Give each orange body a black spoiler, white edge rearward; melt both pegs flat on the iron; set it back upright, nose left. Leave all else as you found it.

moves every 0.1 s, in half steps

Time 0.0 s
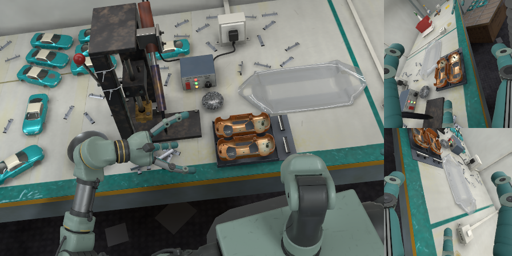C552 R611756436426535558552476582142t500418647i571541647m429541647e653672374 L466742424591530528526512404142t500582647i571459647m429459647e399763349

R500502498 L500502498
R500500498
R496500496504498500500
R492496492508494500500
R486494488516488500500
R480490485522482501500
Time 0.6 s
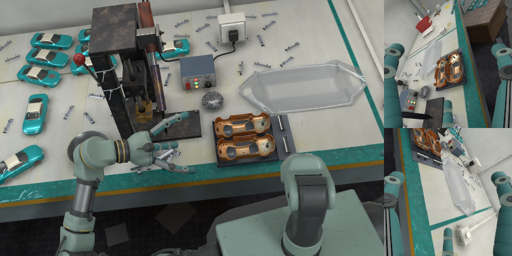C552 R609756435425533557550473582142t500418647i571541647m429541647e654673373 L466743424591530528526512404142t500582647i571459647m429459647e399763349

R471488481530478501500
R463484475538472501500
R455480469546468501500
R449478464554464502500e531554471
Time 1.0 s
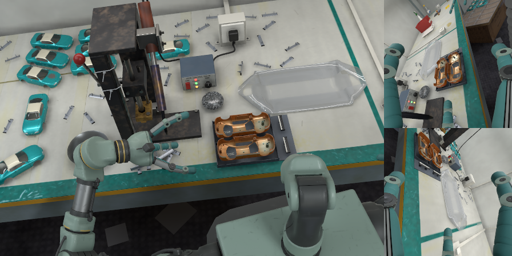C552 R604753432417523551538457582142t500418647i571541647m429541647e657678370 L466743424591530528526512404142t500582647i571459647m429459647e399763349

R443476458562462502500e533564469
R436476452572458504500e533574473
R432474446580454506500e529580481 L500500498
R428474440588452507500e526588489
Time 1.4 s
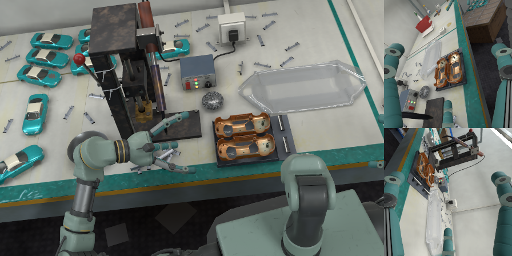C552 R594748424407504536522428566142t500418647i571541647m429541647e663689365 L466742424591530528526512404142t500582647i571459647m429459647e399763349

R426476434596450509500e522594495
R424478430604450513500e516602506
R424482424611448517500e509604520
R424488422617448520500e503602534
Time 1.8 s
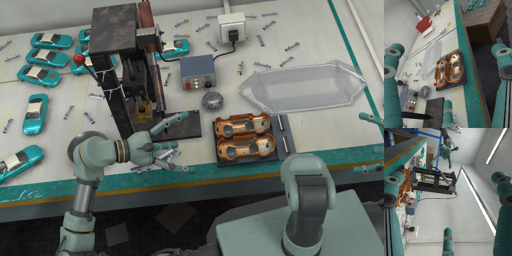C552 R581744412401486505515403521142t500418647i571541647m429541647e666705365 L466742424591530528526512404142t500582647i571459647m429459647e399763349

R428494422621446524500
R432504424627446530500
R438512428629444534500e472590573
R444522436631442538500e464578581
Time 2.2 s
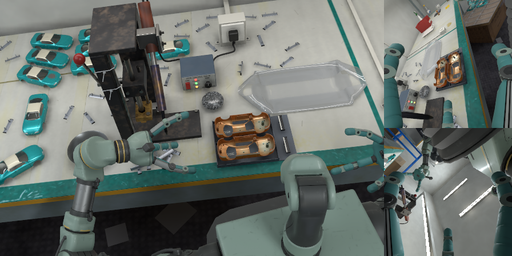C552 R570743399409483463532414461142t500418647i571541647m429541647e664721374 L466742424591530528526512404142t500582647i571459647m429459647e399763349

R450528445629438540500e455560593
R455536459629434542500e445544604
R459542475625432542500e437530608
R464546493623428542500e433508610
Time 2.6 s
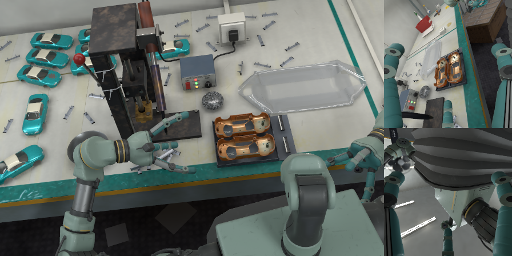C552 R562749390431505427568468434142t500418647i571541647m429541647e655730390 L466742424591530528526512404142t500582647i571459647m429459647e399762349

R468546511619426540500e427494608
R471540527615422539500e421478606
R471534543609422535500e419468599
R472526557601420531500e419450593
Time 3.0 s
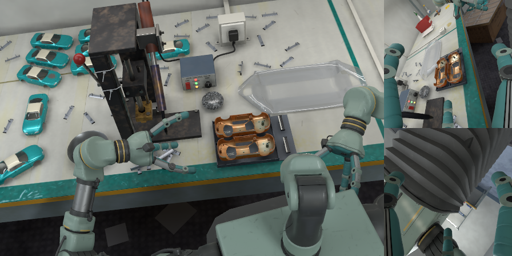C552 R558757393460546420592522467142t500418647i571541647m429541647e643728407 L466742424591530528526512404142t500582647i571459647m429459647e398763349

R472518569595422525500
R472506577591422519500
R471494583584426513500
R471484583578430510500
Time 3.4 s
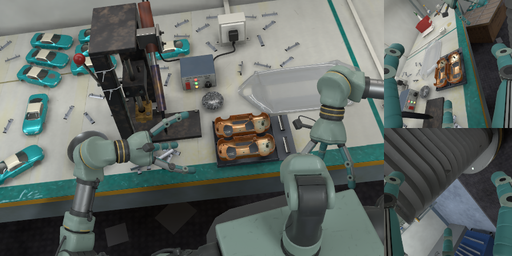C552 R554759406484580442590537525142t500418647i571541647m429541647e630718420 L466742424591530528526512404142t500582647i571459647m429459647e398763349

R470476579570436504500
R472468575564440500500
R474464567556446496500
R476462561550452496500e453434517
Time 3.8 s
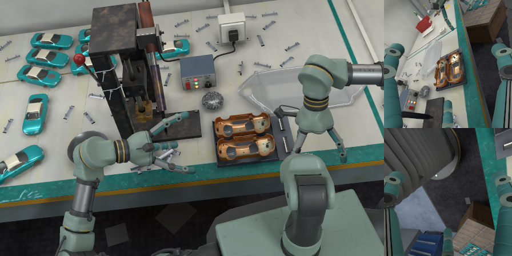C552 R550755420499596472572520566142t500418647i571541647m429541647e620705426 L466742424591530528526512404142t500582647i571459647m429459647e398763349

R480464551542460495500e456448513
R481468543536468495500
R485472532528476495500
R489480522520482497500
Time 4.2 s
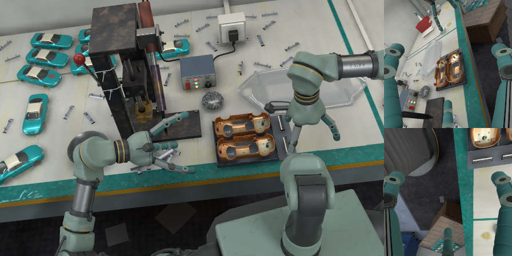C552 R547749429505600494557502582142t500418647i571541647m429541647e613697428 L466742424591530528526512404142t500582647i571459647m429459647e398763349

R494488512512490498500
hold
hold
hold
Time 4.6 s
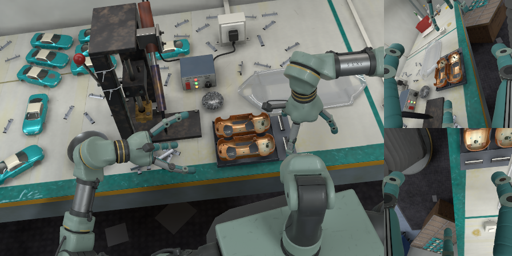C552 R546748431506600500554497584142t500418647i571541647m429541647e612694428 L466742424591530528526512404142t500582647i571459647m429459647e398763349

hold
hold
hold
R502502496
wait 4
B500495502
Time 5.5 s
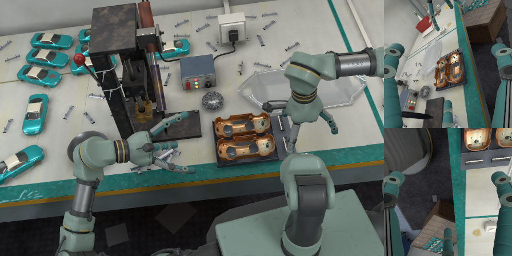C552 R546748430506600500554497584142t500418647i571541647m429541647e612694428 L466742424591530528526512404142t500582647i571459647m429459647e398763349

B501482508
B501465517
B502451524
B502445526
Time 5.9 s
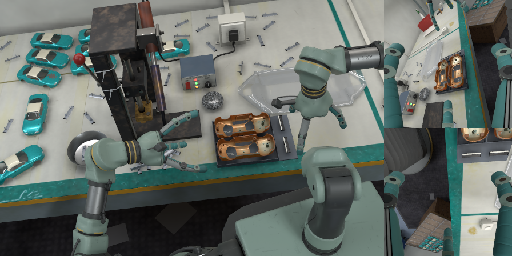C552 R554748435506600500550497587142t500418647i571541647m429541647e619695434 L475742424590530533530512405142t500582647i571459647m429459647e409763347

B503446525
B502456521
B501472514
hold
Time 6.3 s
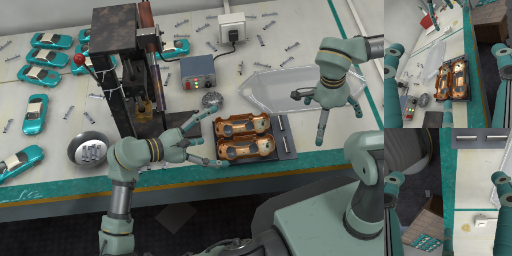C552 R565748441506600500545498589142t500418647i571541647m429541647e630694444 L486742426588531537535512407142t500582647i571459647m429459647e425763345

hold
hold
hold
hold
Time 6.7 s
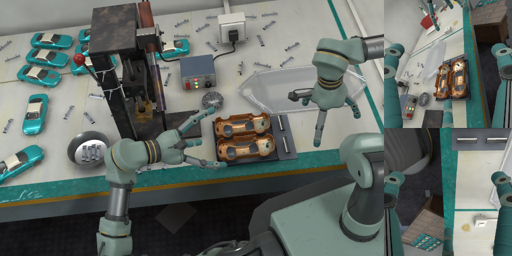C552 R563748440506600500545497589142t500418647i571541647m429541647e629694444 L484742426588530537535512407142t500582647i571459647m429459647e425763345

hold
hold
hold
hold
L502502496498500500500
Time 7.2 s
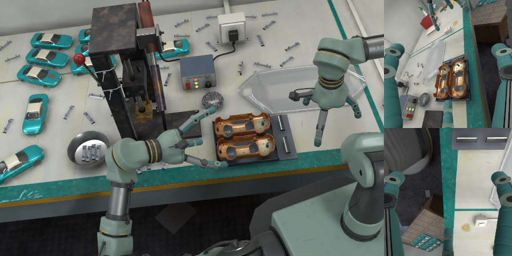C552 R564748440506600500545497589142t500418647i571541647m429541647e630694444 L484742426588530537535512407142t500582647i571459647m429459647e425763345

L502502494492500497500
L503504488484500495500
L503504482475498490500e489486491
L504504476465498488500e483478487
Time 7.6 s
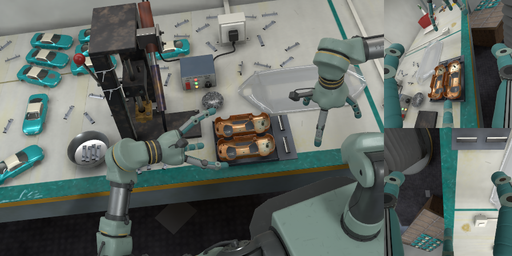C552 R564748440506600500545497589142t500418647i571541647m429541647e630694444 L485743424589531535536502407142t500582647i571459647m429459647e424762345

L504504472455496487500e479472483
L504506466447496484500e479470481
L503506462439494482500e477468478
L501508458429492479500e476466472
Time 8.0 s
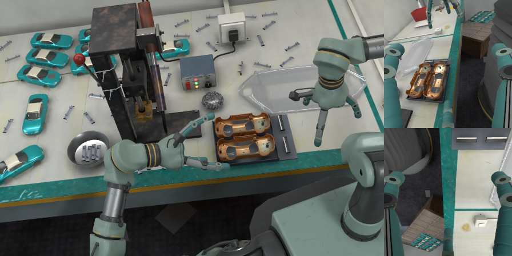C552 R564748440506600500545497589142t500418647i571541647m429541647e630694444 L485744419591532527537471412142t500582647i571459647m429459647e421757341

L499506454421490479500e474462470
L497504450413488478500e474456468
L496502448407486478500e474454464
L494500445401484477500e475450460
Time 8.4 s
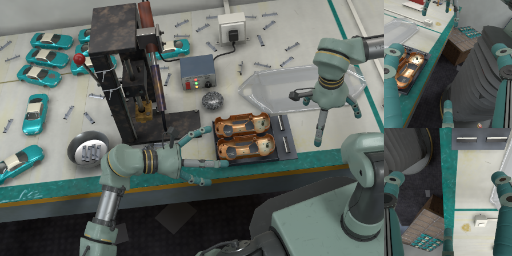C552 R564748440506600500545497589142t500418647i571541647m429541647e630694444 L485744411593531518536429440142t500582647i571459647m429459647e417751336

L492500445395480475500e477448460
L488498445389478474500e477446454
L486496445385476474500e479444452
L484492447383476474500e481442453
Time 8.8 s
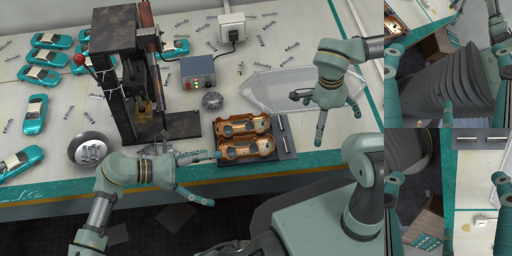C552 R564748440506600500545497589142t500418647i571541647m429541647e630695444 L482743402596527512527404499142t500582647i571459647m429459647e413742328

L481488451381476474500e483442451
L479486452381474474500e487444451
L477484456381474474500e491448451
L475484460386474472500e494448447
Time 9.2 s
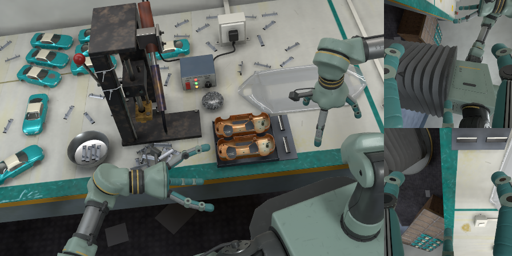C552 R563748440506600500545497589142t500418647i571541647m429541647e630695444 L479741394598519510509422563142t500582647i571459647m429459647e410732320

L474484464388474470500e495446450
L474482468394474471500
L474482472398474471500
L474482474404476471500
